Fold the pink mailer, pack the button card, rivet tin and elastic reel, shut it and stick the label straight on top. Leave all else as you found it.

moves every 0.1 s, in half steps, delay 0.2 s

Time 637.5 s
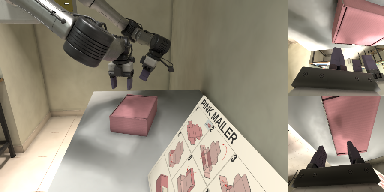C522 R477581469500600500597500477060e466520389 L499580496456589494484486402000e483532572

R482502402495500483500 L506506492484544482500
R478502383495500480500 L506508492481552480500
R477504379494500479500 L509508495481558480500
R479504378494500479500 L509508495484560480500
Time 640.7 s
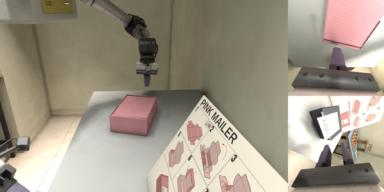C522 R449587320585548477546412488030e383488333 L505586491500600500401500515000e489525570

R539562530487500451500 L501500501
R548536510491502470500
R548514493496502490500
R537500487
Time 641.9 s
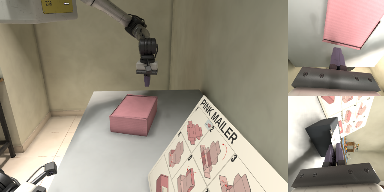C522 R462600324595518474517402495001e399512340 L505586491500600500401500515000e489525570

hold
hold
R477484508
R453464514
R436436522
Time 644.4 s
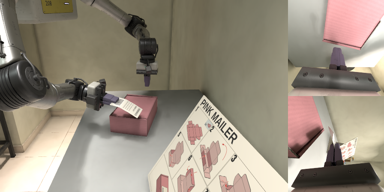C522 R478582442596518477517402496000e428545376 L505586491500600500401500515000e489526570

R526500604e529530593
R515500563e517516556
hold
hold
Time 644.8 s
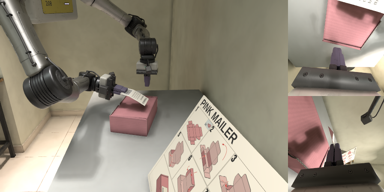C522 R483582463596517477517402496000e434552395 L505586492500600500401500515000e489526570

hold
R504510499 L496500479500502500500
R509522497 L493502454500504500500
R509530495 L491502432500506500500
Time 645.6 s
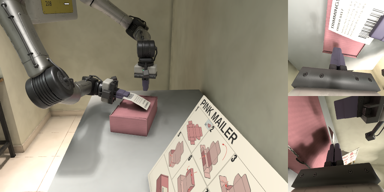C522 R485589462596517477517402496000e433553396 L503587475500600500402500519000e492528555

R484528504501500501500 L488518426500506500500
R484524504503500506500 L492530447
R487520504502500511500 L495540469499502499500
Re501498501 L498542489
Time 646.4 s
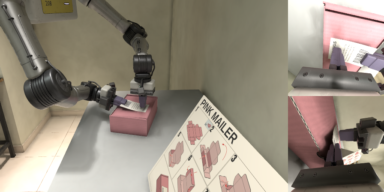C522 R481597463595523477522403495000e430555398 L500598458500600500403500523000e489534537

L500514500
hold
hold
hold
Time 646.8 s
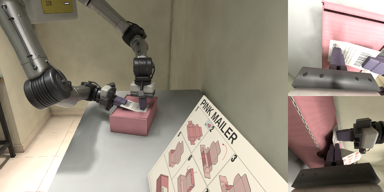C522 R481597463595523477522403495000e430555398 L500600458500600500403500524000e488535537

hold
R499496501500500500514
hold
R497494500
R496492501
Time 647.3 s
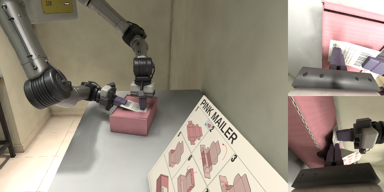C522 R481596463595523477522403495000e430555398 L500600458500600500403500524000e488535537

R489492502
R483496502
R469496505
R457494510
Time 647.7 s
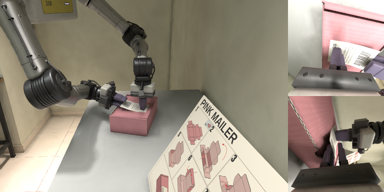C522 R480595464595523477522403495014e430555398 L500600458501600500403501524000e489535537

R454490510
R462486503e475508496 L499508501
R471480475501500504500e467502468 L496496501
R476474445501500507500 L489484502
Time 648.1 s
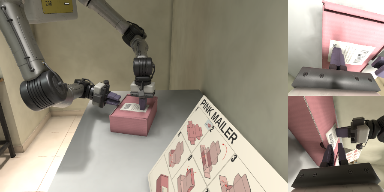C522 R472593465595523477522403495014e425557398 L500600458501600500403501524000e489535537

R479470419501500510500 L463482507
R481466406502500511536 L439488513
R482464402504500513500e479448399 L450508514
R485466402504500516500e482440402 L480520505
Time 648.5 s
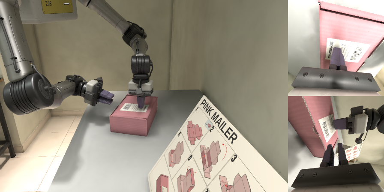C522 R467588453593529478528404493014e419552381 L495597460501600500403501524000e488536540

R495468406502500514500e480438409 L500520500
R498472419502500511500e480444426 L501514499
R497484453 L499510501
L499506501
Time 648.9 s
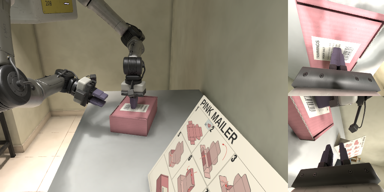C522 R464580433590539479538408491030e415539362 L490600461501600500403501523000e486537541

R499500501 L499494501
R499500501500502500500 L491482503
L462480509
L437490515
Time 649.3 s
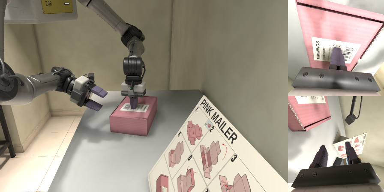C522 R463579429589541479540409491050e414538360 L490599461501600500403501523000e487537541

L449508512
L480520505
L501522499
L501518499
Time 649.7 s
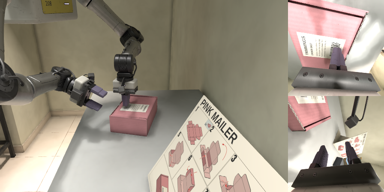C522 R463579429589541479540409490050e414538360 L481599463501600500403501523000e484539544

L499510501
hold
L499510501
hold
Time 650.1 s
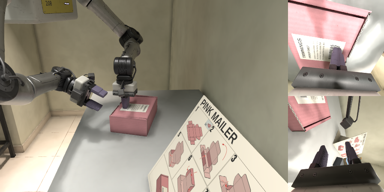C522 R464579429589541478540409490050e414538360 L481601463501600500403501523000e484540543

hold
hold
hold
R499500499
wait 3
L499480501e511488500
L498450504501500501540
L509428524500494500540
L515426551500486500540
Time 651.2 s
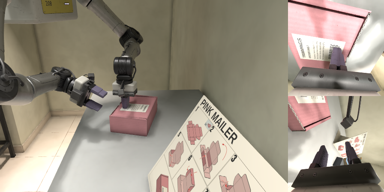C522 R463579429589541478540409490050e414538360 L481598463501600500403501523000e486538544

L523438580500480500540
L528456597500476500540
L532472604500472500540
L532480607501472501538
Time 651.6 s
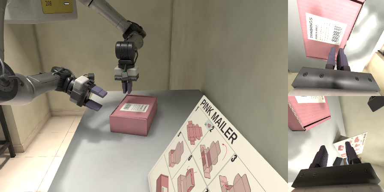C522 R463579429589541479540409490050e414538360 L484584475501600500401501513018e488532560

L529486601501474501500
L527492587500478500500
L515496551500486500500
L505500517
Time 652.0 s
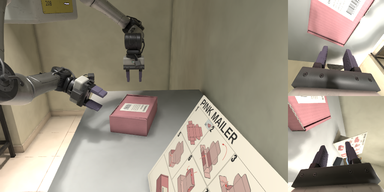C522 R463579429589541479540409490050e414538360 L491580497500600500400500493054e483526580

hold
hold
hold
hold
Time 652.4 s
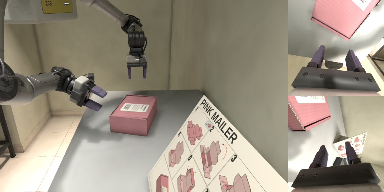C522 R463579428589541478540409490050e414538360 L492579501500600500401500489060e483525582

hold
hold
hold
hold
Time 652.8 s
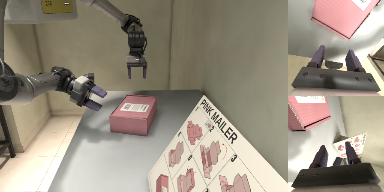C522 R463579429589541478540409490050e414538360 L492579501500600500401500489060e483525582

hold
hold
hold
hold
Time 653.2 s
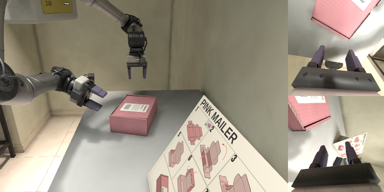C522 R463579429589541478540409490050e414538360 L492579501500600500401500489060e483525582

hold
hold
hold
hold
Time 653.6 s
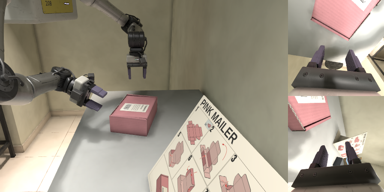C522 R463579429589541478540409490050e414538360 L492579501500600500401500489060e483525582

done
